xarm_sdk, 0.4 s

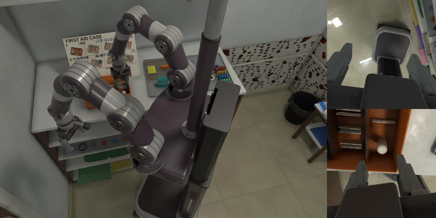R 423 -263 136, -1 0 -100, -64 -76 0, 50. L 419 179 212, 0 0 -100, 0 -100 0, 94. Base. Camera -130 559 1168, 20 -57 -80, -93 -36 2
right.set_servo_cartesian([422.7, -263.0, 135.7, -180.0, 0.4, -40.1])
right.set_gripper_position(451)
left.set_servo_cartesian([419.2, 179.4, 211.8, -180.0, 0.2, 0.0])
left.set_gripper_position(850)
base.move(0.0, 0.0, 0.0)

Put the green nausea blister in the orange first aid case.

right.set_servo_cartesian([332.6, -341.8, 141.0, -180.3, 0.8, -26.5])
left.set_servo_cartesian([419.2, 179.4, 211.9, -179.9, 0.1, 0.0])
base.move(0.1, 0.1, 0.0)
